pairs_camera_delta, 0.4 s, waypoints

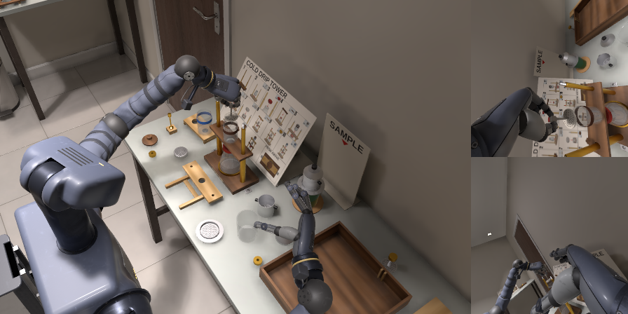R 91 113 1038, -70 -48 53, 63 -77 13, 96, tips 15 -12 123, 21 106 124, 4 106 125, -13 107 122, -28 104 102. L -15 -171 1438, 13 25 96, -96 -20 18, 2, tips 15 -35 124, 16 -59 125, 7 -45 63, -10 -43 56, -22 -41 51. Base. Camera 1251, 0 -68 -73

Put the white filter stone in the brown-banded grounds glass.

R: position x=+0 y=+0 z=+0 | L: position x=-3 y=+16 z=+9 rotation rx=-0.5 ry=+0.3 rz=+0.4 grip=-2 thumb thumb_x=+1 thumb_y=-10 thumb_z=-4 index index_x=+2 index_y=+10 index_z=-3 middle middle_x=+0 middle_y=+0 middle_z=+0 ring ring_x=+0 ring_y=+0 ring_z=+0 little little_x=+0 little_y=+0 little_z=+0 | base forward=+0 left=+0 turn_left=+0.0
